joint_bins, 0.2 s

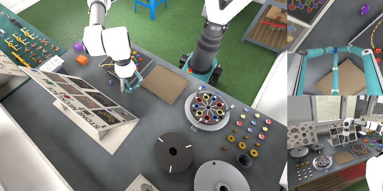R joints 104 46 -89 84 -90 92 31, 638 -212 50, 0 0 -100, -99 -12 0, 11, tips 0 -11 200, 12 7 199, -10 6 200. Torso joints 188. Base. Camera 898 60 668, -37 -29 -88, -51 86 -7

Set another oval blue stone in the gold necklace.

129 139 130 141 130 132 103 0 128 128 128 128 128 128 127 127 128 128 128 128 128
